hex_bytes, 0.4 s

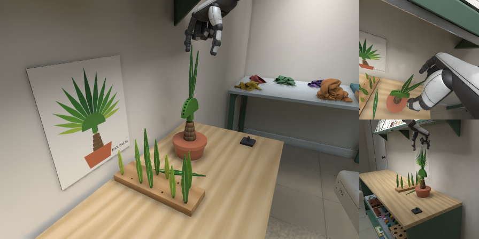R 76 71 809, -17 98 -13, -71 -3 70, 66, tips 22 7 177, 22 127 178, 9 62 105, -14 58 94, -30 56 84. Base. Camera 1315, 0 40 91, 100 1 0

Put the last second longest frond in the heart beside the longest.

84E6A78C884F7C3957B0F8008937B480174879C800800800800800800800800800800800800
